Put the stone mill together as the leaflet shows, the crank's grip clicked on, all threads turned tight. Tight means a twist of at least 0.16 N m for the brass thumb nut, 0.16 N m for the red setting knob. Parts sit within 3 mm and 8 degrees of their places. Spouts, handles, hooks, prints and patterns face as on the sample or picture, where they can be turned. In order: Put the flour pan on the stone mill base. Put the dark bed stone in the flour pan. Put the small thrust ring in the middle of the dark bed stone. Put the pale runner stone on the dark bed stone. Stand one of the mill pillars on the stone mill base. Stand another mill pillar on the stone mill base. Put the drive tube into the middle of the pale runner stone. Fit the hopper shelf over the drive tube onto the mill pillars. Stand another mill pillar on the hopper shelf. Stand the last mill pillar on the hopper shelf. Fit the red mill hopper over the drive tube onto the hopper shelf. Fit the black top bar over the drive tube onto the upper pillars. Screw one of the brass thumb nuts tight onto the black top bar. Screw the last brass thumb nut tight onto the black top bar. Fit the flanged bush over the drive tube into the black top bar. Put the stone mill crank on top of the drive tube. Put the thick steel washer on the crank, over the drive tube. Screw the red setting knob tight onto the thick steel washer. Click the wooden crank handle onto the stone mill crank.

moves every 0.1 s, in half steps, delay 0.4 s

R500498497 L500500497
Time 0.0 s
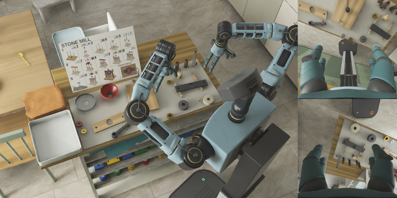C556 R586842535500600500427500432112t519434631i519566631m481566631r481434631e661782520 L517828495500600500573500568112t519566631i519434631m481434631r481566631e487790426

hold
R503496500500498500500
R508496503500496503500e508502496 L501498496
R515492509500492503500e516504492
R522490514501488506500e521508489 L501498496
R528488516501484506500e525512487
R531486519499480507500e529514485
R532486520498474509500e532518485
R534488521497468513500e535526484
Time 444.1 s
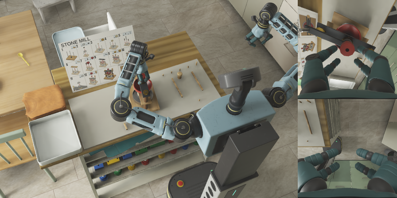C556 R640838562500600500592500538034t519475609i519525610m481525609r481474610e693816517 L487856520500600500559500419044t518530631i519470631m481472631r481527631e469819448

L501494496
L502486499
L510472503e507482511
L521462513t500494500i500505500m500506500r500495500
L542454527t500490500m500510500r500490500
L564456542500498500500t500495500i500506500m500505500r500494500
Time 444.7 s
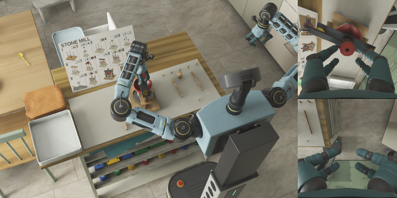C556 R640838562500600500592500538034t519475609i519525610m481525609r481474610e693816517 L487856520500600500559500419044t519530631i519470631m481470631r481529631e469819448

L582476554t500494500i500506500m500505500r500496500
L594504564t500497500i500506500m500504500r500497500
L595538564502498501500t500496499i500506499m500506499r500495499
L595564564502496499500t500487495i500519493m500520493r500480493
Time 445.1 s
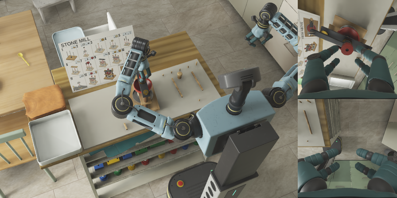C556 R640838562500600500592500538034t519475609i519525610m481525609r481474610e693816518 L492850523500600499559500419033t519523631i519474631m481476631r481524631e473815454

L594580562t499500500i500501500m500501500r500499500
L592588561t500503501e553526574
L592592561502498501500m500491503e560526572
L592592563502498501500e567530570
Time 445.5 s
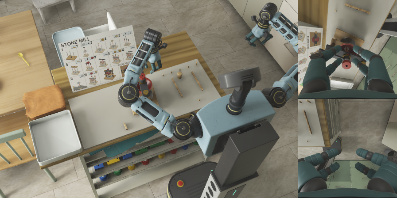C556 R640838562500600500592500538034t519475609i519525610m481525609r481474610e693816518 L505850532499600499560500420024t519520631i519479631m481480631r481521631e478814464

L592592563502496499500r500502501e575536571
L592590563
L583586556
L575576550
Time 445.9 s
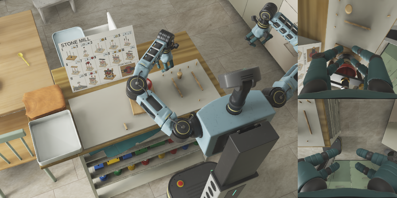C556 R640838562500600500592500538034t519475609i519525610m481525609r481474610e693816517 L523866545499600499562500421021t519519631i519482631m481482631r481518630e490819479

L554556535
L537538522502498501500
L518518510
L506508502
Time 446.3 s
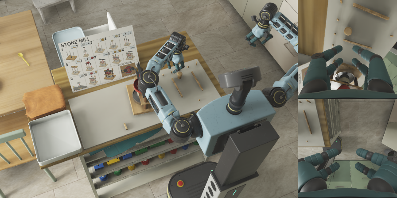C556 R641838562500600500592500538034t519475609i519525610m481525609r481474610e693816517 L539881556500600499563499422022t519519631i519481631m481481631r481520631e504825490

hold
hold
hold
hold
